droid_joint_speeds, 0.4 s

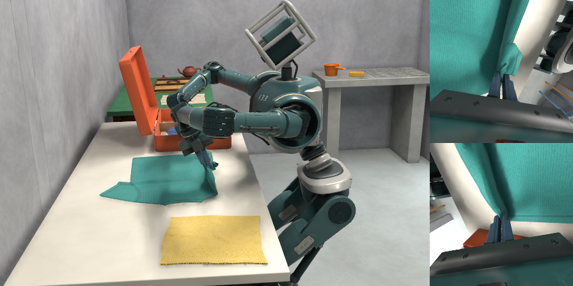R joints 106 47 -111 110 -64 91 -36, 346 -205 49, -40 -3 -91, 91 7 -41, 4. L joints 105 38 -104 113 -59 88 -17, 323 123 80, -39 -1 -92, -92 -3 39, 6. Torso joints 254. Base. Camera 370 1760 688, -4 -95 -31, -100 5 -3

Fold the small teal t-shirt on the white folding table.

[-0.10, -0.23, -0.05, -0.48, 0.25, 0.22, -0.25, 0.95, -0.17, -0.14, 0.01, -0.59, 0.17, 0.25, -0.61, 0.94, 0.000, 0.000, 0.000, 0.000]
